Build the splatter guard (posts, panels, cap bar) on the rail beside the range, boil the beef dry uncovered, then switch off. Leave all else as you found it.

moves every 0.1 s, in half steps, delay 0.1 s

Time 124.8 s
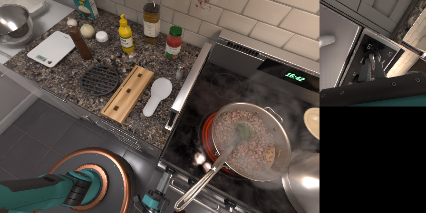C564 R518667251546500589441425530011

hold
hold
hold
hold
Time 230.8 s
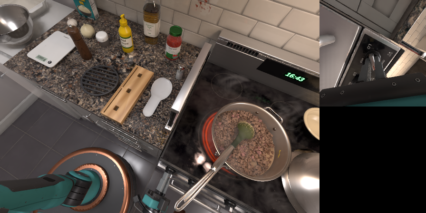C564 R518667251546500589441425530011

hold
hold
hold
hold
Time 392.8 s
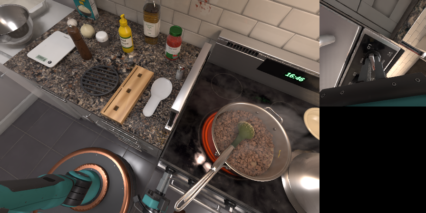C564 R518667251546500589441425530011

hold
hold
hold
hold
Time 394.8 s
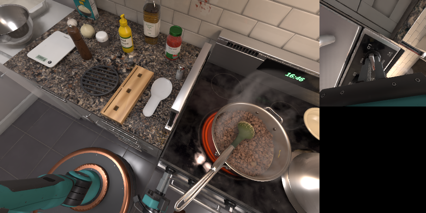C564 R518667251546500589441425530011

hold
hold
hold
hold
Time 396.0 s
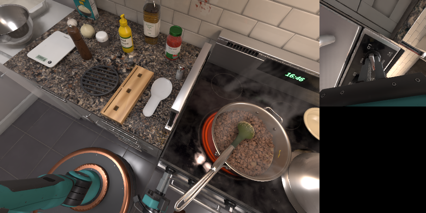C564 R518667251546500589441425530011

hold
hold
hold
hold
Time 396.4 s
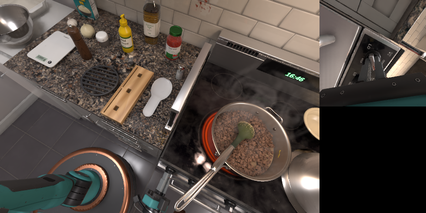C564 R518667251546500589441425530011

hold
hold
hold
hold
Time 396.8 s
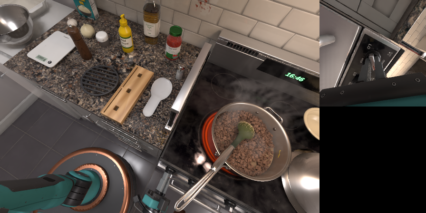C564 R518667251546500589441425530011

hold
hold
hold
hold
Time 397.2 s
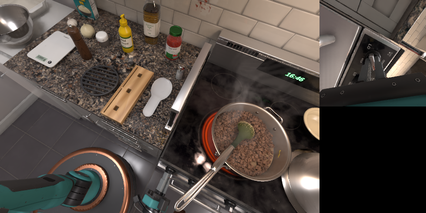C564 R518667251546500589441425530011

hold
hold
hold
hold
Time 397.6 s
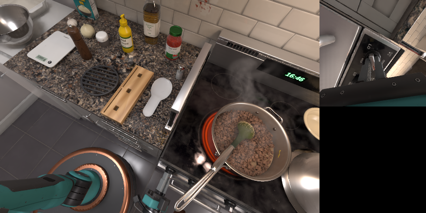C564 R518667251546500589441425530011

hold
hold
hold
hold
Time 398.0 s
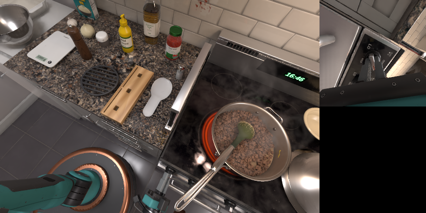C564 R518667251546500589441425530011

hold
hold
hold
hold
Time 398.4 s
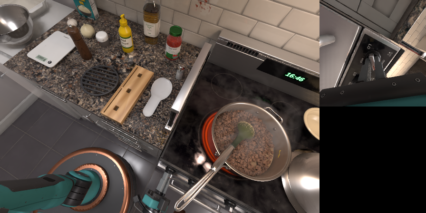C564 R518667251546500589441425530011

hold
hold
hold
hold
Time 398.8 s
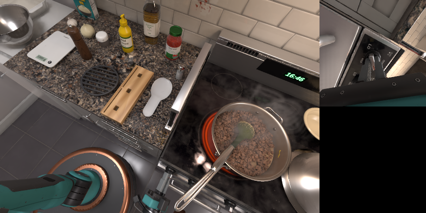C564 R518667251546500589441425530011

hold
hold
hold
hold
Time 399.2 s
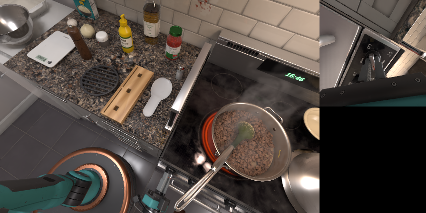C564 R518667251546500589441425530011

hold
hold
hold
hold
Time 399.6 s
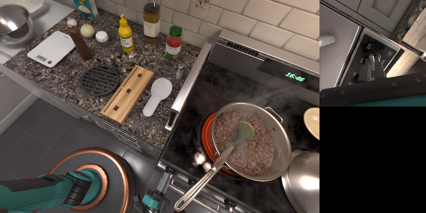C564 R518667251546500589441425530011

hold
hold
hold
hold
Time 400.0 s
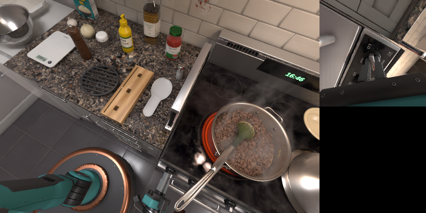C564 R518667251546500589441425530011

hold
hold
hold
hold
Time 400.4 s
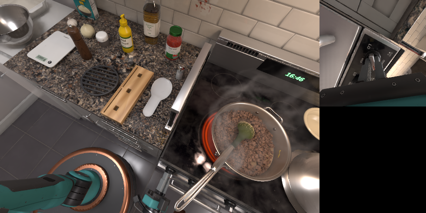C564 R518667251546500589441425530011

hold
hold
hold
hold
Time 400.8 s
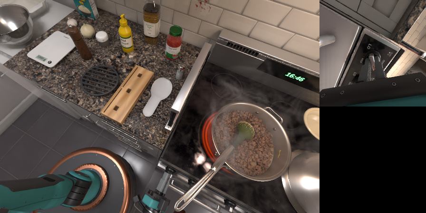C564 R518667251546500589441425530011

hold
hold
hold
hold
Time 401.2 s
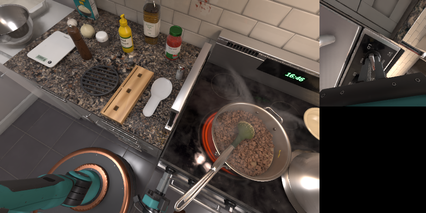C564 R518667251546500589441425530011

hold
hold
hold
hold
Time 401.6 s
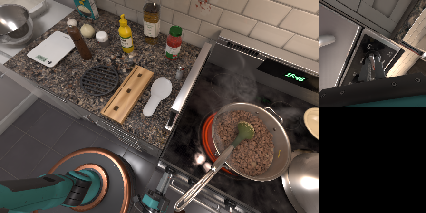C564 R518667251546500589441425530011

hold
hold
hold
hold
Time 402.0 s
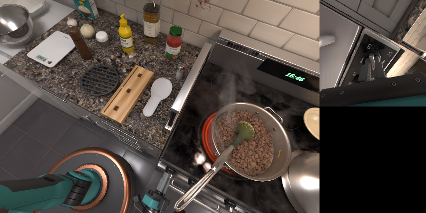C564 R518667251546500589441425530011

hold
hold
hold
hold
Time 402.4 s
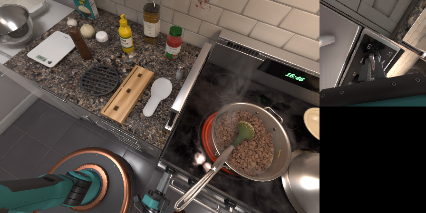C564 R518667251546500589441425530011

hold
hold
hold
hold
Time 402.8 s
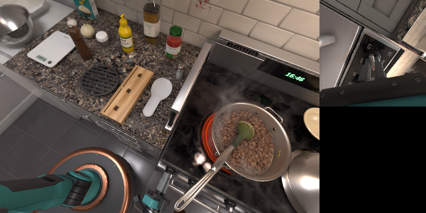C564 R518667251546500589441425530011

hold
hold
hold
hold
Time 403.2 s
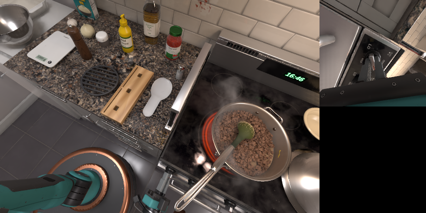C564 R518667251546500589441425530011

hold
hold
hold
hold
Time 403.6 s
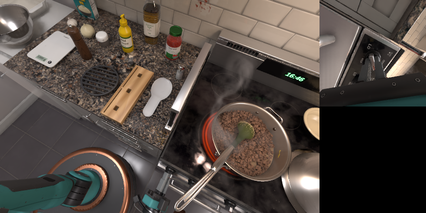C564 R518667251546500589441425530011

hold
hold
hold
hold
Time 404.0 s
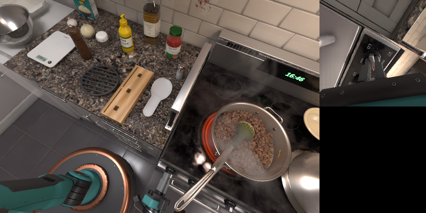C564 R518667251546500589441425530011

hold
hold
hold
hold
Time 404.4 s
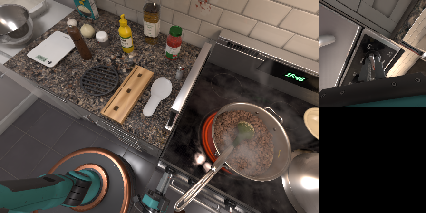C564 R518667251546500589441425530011

hold
hold
hold
hold
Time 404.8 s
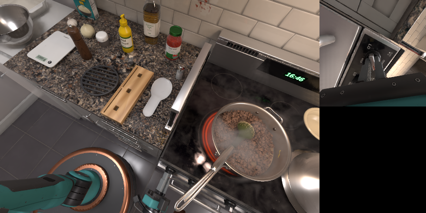C564 R518667251546500589441425530011

hold
hold
hold
hold
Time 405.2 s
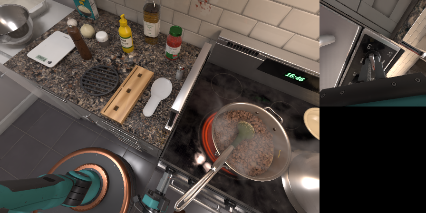C564 R518667251546500589441425530011

hold
hold
hold
hold
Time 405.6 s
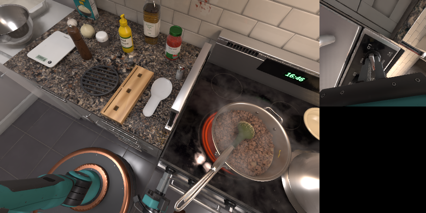C564 R518667251546500589441425530011

hold
hold
hold
hold
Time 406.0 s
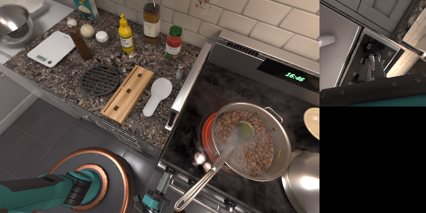C564 R518667251546500589441425530011

hold
hold
hold
hold
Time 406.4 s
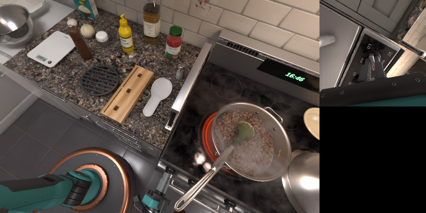C564 R518667251546500589441425530011

hold
hold
hold
hold
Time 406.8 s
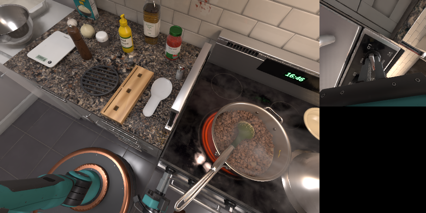C564 R518667251546500589441425530011

hold
hold
hold
hold
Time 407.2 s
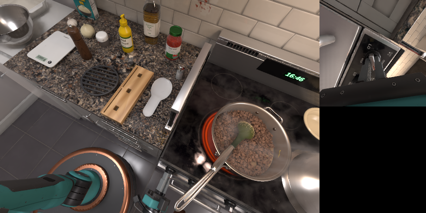C564 R518667251546500589441425530011

hold
hold
hold
hold
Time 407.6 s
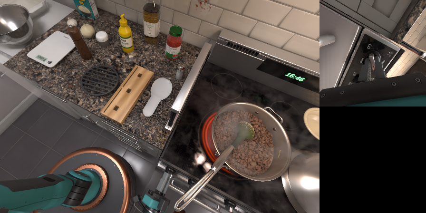C564 R518667251546500589441425530011

hold
hold
hold
hold
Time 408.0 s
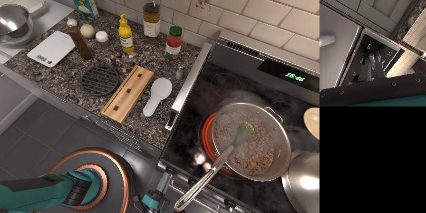C564 R518667251546500589441425530011

hold
hold
hold
hold
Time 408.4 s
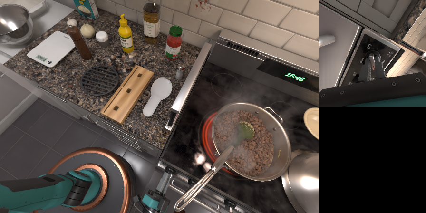C564 R518667251546500589441425530011

hold
hold
hold
hold
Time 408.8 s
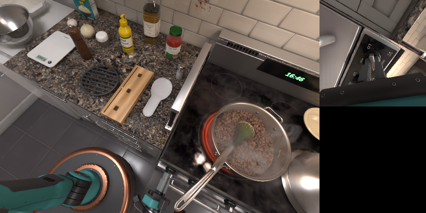C564 R518667251546500589441425530011

hold
hold
hold
hold
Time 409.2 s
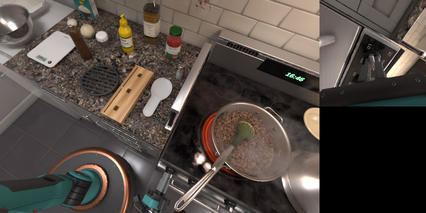C564 R518667251546500589441425530011

hold
hold
hold
hold
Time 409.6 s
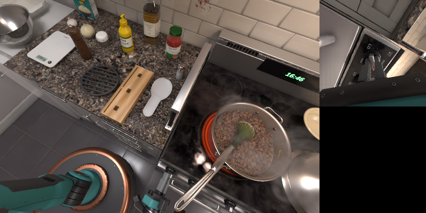C564 R518667251546500589441425530011

hold
hold
hold
hold
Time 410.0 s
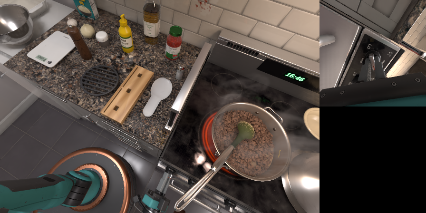C564 R518667251546500589441425530011

hold
hold
hold
hold
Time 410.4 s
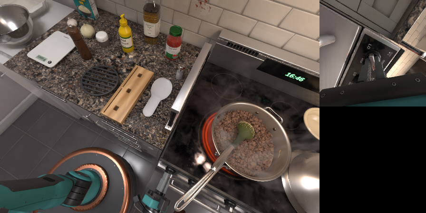C564 R518667251546500589441425530011

hold
hold
hold
hold
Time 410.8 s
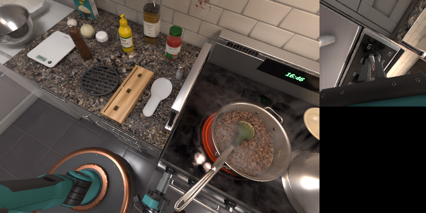C564 R518667251546500589441425530011

hold
hold
hold
hold
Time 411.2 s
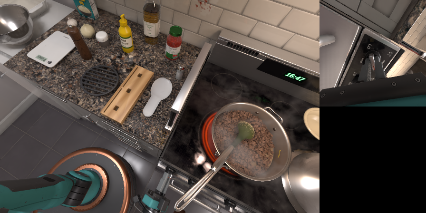C564 R518667251546500589441425530011

hold
hold
hold
hold
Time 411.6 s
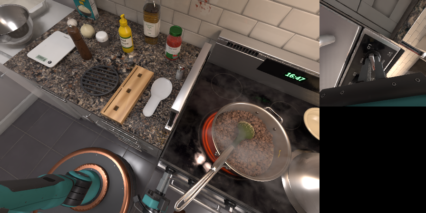C564 R518667251546500589441425530011

hold
hold
hold
hold
